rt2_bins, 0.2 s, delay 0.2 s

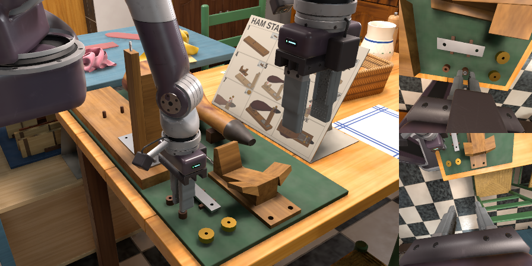R 353 -384 1069, -1 0 -100, 100 -1 -1, 44. L 283 -170 815, 0 0 -100, -1 -100 0, 16. Base. Camera -29 -690 1310, 49 72 -50, 82 -57 -1

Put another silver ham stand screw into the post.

0 128 128 128 128 128 128 135 128 128 125 128 128 128 213 128 128 128
